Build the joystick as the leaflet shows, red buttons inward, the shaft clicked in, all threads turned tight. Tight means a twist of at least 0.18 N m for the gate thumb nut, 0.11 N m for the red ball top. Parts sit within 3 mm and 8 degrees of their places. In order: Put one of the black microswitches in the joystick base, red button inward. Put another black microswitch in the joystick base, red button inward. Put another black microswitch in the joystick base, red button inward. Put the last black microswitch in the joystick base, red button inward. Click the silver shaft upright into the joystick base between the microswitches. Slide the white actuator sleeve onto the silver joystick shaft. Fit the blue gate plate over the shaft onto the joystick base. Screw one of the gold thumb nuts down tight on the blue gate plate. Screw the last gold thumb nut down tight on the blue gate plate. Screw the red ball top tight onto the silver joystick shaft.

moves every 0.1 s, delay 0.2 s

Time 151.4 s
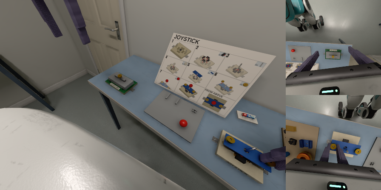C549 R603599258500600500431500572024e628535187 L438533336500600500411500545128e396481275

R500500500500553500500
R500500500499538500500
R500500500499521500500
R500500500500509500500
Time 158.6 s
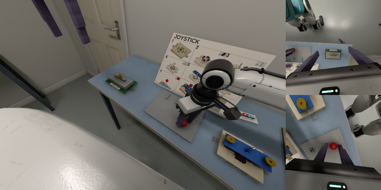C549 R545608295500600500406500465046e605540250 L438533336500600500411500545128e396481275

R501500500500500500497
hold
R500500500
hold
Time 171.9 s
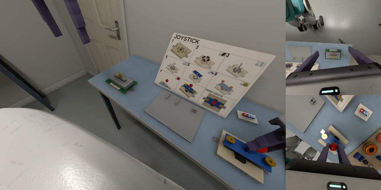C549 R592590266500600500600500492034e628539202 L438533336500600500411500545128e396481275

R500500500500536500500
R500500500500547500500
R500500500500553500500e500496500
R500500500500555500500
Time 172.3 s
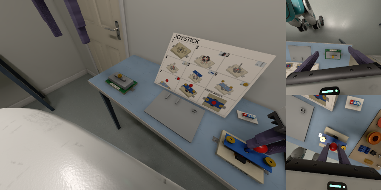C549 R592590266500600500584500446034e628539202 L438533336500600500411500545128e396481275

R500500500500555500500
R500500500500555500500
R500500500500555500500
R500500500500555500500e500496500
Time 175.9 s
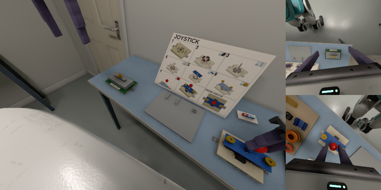C549 R592590266500600500400500494041e628537202 L438533336500600500411500545128e396481275

R500500500500445500500
R500500500500445500500
R500500500500445500500
R500500500500445500500
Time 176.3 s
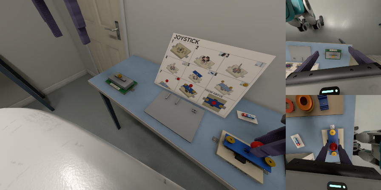C549 R592591266500600500437500422041e628538202 L438533336500600500411500545128e396481275

R500500500500444500500e500500501
R500500500501444500500
R500500500501445500500
R500500500500445500500e500499501
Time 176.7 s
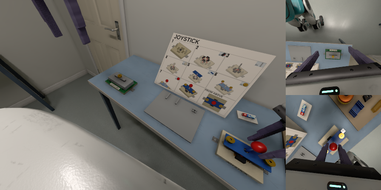C549 R592590266500600500517500401041e628538202 L438533336500600500411500545128e396481275

R500500500500445500500
R500500501500445500500
R500500500500449500500
R500500500500456500500
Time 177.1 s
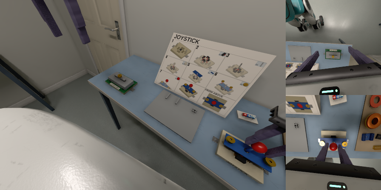C549 R592590266500600500584500446041e628538202 L438533336500600500411500545128e396481275

R501500500500469500500
R500500500500486500500
hold
hold
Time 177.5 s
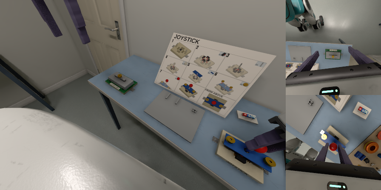C549 R592590266500600500599500489041e628539203 L438533336500600500411500545128e396481275

hold
R500500500500500500497
R500500500500500500496
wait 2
R500500500500500500497
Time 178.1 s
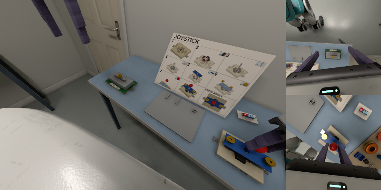C549 R592590266500600500599500489037e628539203 L438533336500600500411500545128e396481275

hold
R500500500500500500497
hold
R500500500500507500500
R500500500500520500496e501495498
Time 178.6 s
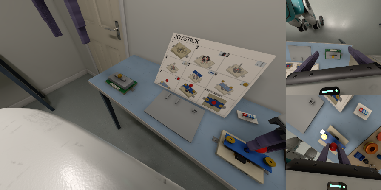C549 R592590266500600500599500489033e628539203 L438533336500600500411500545128e396481275

R500500500500534500509
R500500500500546500500
R500500500500553500500
R500500500500555500500
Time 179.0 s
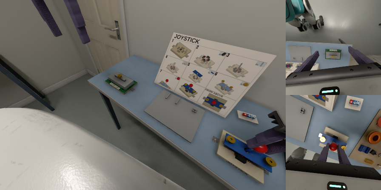C549 R592590266500600500583500445033e628538202 L438533336500600500411500545128e396481275

R500500500500555500500
R500500500500555500500
R500500500500555499500e500496501
R500500500500555499500
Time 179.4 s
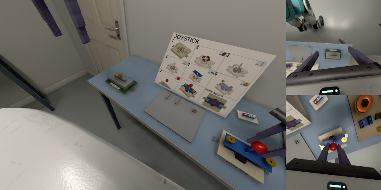C549 R592590266500600500515500401034e628538202 L438533336500600500411500545128e396481275

R500500500500555500500
R500500500500556501500
R500500500500556500500
R500500500500555500500e500497501
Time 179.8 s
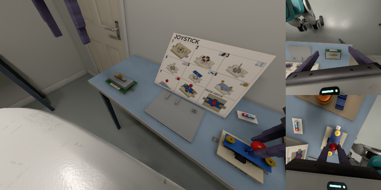C549 R592591266500600500437500422034e628538202 L438533336500600500411500545128e396481275

R500500500500555500500
R500500500500556500500
R500500500500555500500
R500500500500555500500e500496500
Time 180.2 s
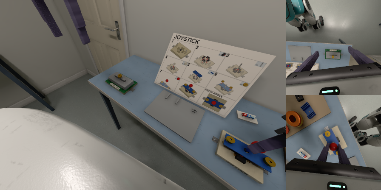C549 R592591266500600500400500495034e628537202 L438533336500600500411500545128e396481275

R500500500500556500500
R500500500500556500500
R500500500500555500500
R500500500500555500500
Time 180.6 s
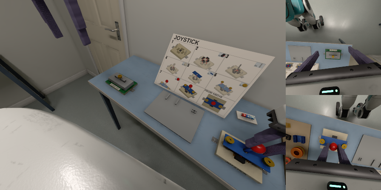C549 R592592266500600500429500571034e628537202 L438534336500600500411500545128e396482275

R500500500500555500500e500496499 Le500501500
R500500500500555500500
R500500500500550500500
R500500500500541500500
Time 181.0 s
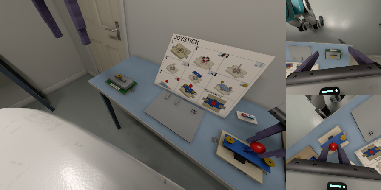C549 R592591266500600500505500600034e628536202 L438534336500600500411500545128e396482275

R500499500500527500510
R500499500500511500507
R500499500500496500500
R500499500500485500500
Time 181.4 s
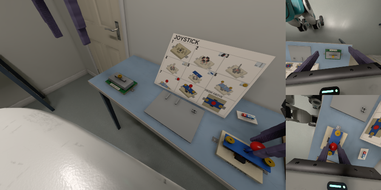C549 R592591266500600500545500589034e628536202 L438534336500600500411500545128e396482275

R500500500500472500500
R500501500500457500500
R500500500500448500500e500499499 Le500501500
R500500500500445500500
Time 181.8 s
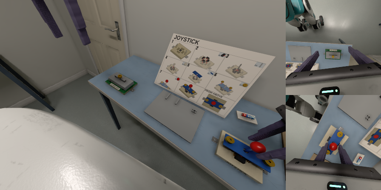C549 R592591266500600500505500600044e628537202 L438534336500600500411500545128e396482275

R500500500500445500500
R500500500500445500500
R500500500500445500500
R500500500500445500500e500499501
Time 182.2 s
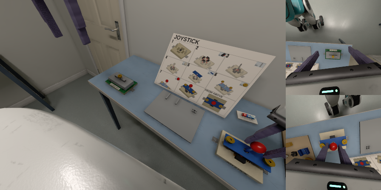C549 R592591266500600500430500571041e628537202 L438534336500600500411500545128e396482275

R500500500500445500500
R500500500500445500500
R500500500500444500500
R501500500500444500500
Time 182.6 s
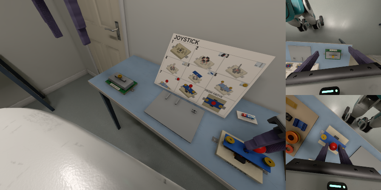C549 R592591266500600500400500496041e628538202 L438534336500600500411500545128e396482275

R500500500500445500500e501499500
R500500500500445500500
R500500500500445500500
R500500500500445500500
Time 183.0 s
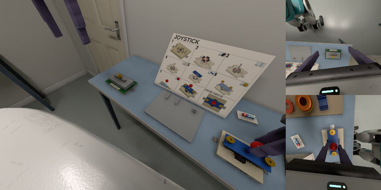C549 R592590266500600500436500423041e628537202 L438533336500600500411500545128e396481275

R500500500500445500500
R500500500501445500500e500499499
R500500500501445500500
R500500500500444500500
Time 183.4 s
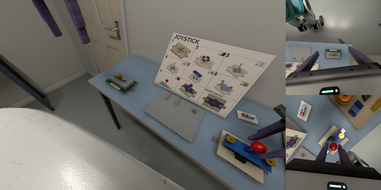C549 R592590266500600500514500401041e628538202 L438533336500600500411500545128e396481275

R500500500500444500500
R500500500500445500500e501499498
R501500500500450500500
R500500500500459500500
